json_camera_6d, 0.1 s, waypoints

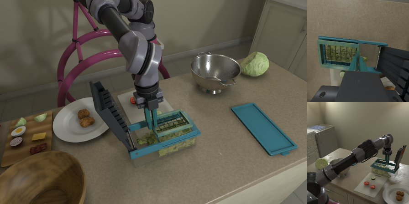R -4 76 638, 9 78 62, -93 30 -23, 8. Camera 1530, -5 -74 -67
{"arm": {"position": [-0.004, 0.076, 0.638], "rotation": [0.365, 0.553, -0.749, -0.926, 0.297, -0.233], "gripper": 0.008}}

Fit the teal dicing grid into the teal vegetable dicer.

{"arm": {"position": [-0.002, 0.079, 0.641], "rotation": [0.361, 0.554, -0.750, -0.928, 0.296, -0.228], "gripper": 0.000}}
